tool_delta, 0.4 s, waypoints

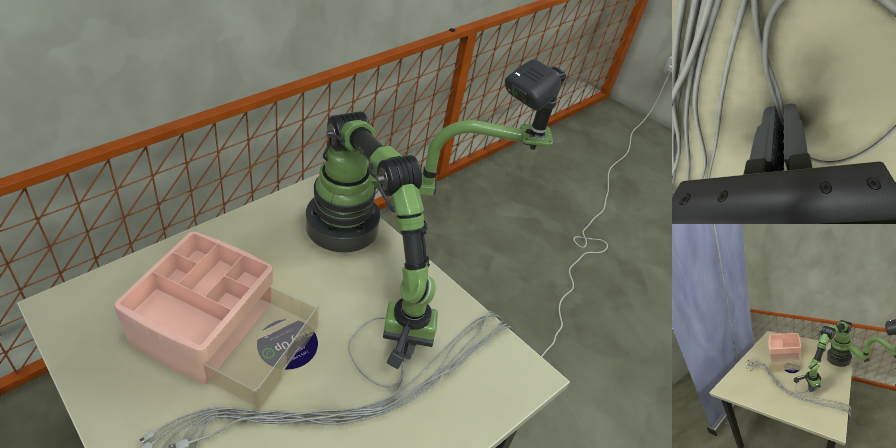R 181 983 700, 0 100 0, -98 0 19, 6. Camera 995, 3 68 73, 100 -4 0

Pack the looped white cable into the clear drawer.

R503501476500500501501
